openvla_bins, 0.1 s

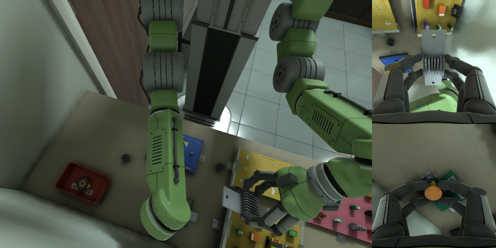R -52 270 590, -5 42 91, 81 -51 28, 16, tips 19 -17 130, 18 15 131, -18 16 131, -18 -18 131. L 147 183 425, -54 53 66, -18 69 -70, 38, tips 18 26 146, 18 -28 146, -18 -28 146, -18 26 146. Base. Camera 658, 5 -42 -91

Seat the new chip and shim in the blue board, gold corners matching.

129 126 123 128 130 133 3 128 128 128 128 128 128 128 128 128 128 129 127 128 128 128 128 128 128 47 128 128 128 128 128 128 128 128 128 128 128 128 128 128 128
